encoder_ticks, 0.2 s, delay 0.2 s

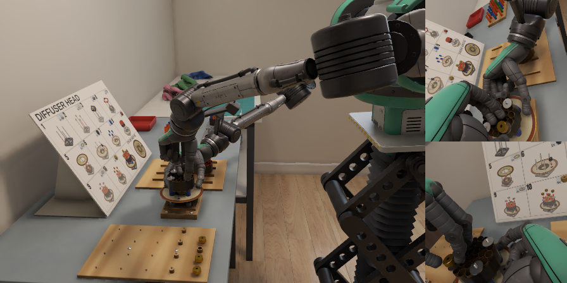R joints 42 25 -66 85 32 -17 84, 528 96 878, 1 86 -51, 100 -1 1, 44, tips 18 7 125, 16 87 126, 6 44 72, -10 41 64, -21 39 58. L joints 96 51 -110 95 108 -38 -30, 511 140 932, 0 1 -100, -46 89 1, 21, tips 15 -29 124, 24 -65 125, 6 -65 125, -10 -40 66, -21 -40 59. Torso joints 313. Base. Camera 372 929 1296, 9 -94 -34, -100 -8 -2
2521,2334,1293,3009,2410,1857,3004,44,18,7,125,16,87,126,6,44,72,-10,41,64,-21,39,58,3135,2631,795,3130,3277,1617,1703,21,15,-29,124,24,-65,125,6,-65,125,-10,-40,66,-21,-40,59,313,0,0,2048

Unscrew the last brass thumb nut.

2522,2334,1292,3008,2411,1855,3003,44,15,7,125,15,87,126,6,44,72,-10,41,63,-21,39,58,2997,2478,998,2834,3447,1199,1061,21,15,-29,124,24,-65,126,6,-65,126,-10,-40,66,-21,-39,59,312,0,0,2048
